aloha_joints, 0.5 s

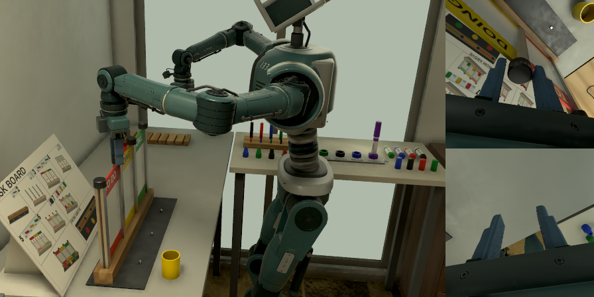R joints 115 58 -122 110 -81 76 67, 427 -285 220, 0 0 -100, -34 -94 0, 44. L joints 99 58 -93 90 -85 95 -118, 493 344 283, 0 0 -100, -51 86 0, 36. Torso joints 481. Base. Camera 136 1433 763, 7 -93 -37, -100 -9 3
[1.733, 1.018, -1.626, 1.565, -1.487, 1.653, -2.053, 0.33, 2.002, 1.020, -2.137, 1.923, -1.422, 1.318, 1.163, 0.40, 0.481, 0.000, 0.000, 0.000]

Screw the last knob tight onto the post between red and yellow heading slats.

[1.754, 1.020, -1.655, 1.572, -1.481, 1.639, -0.875, 0.33, 2.003, 1.020, -2.137, 1.923, -1.422, 1.319, 1.163, 0.40, 0.481, 0.000, 0.000, 0.000]
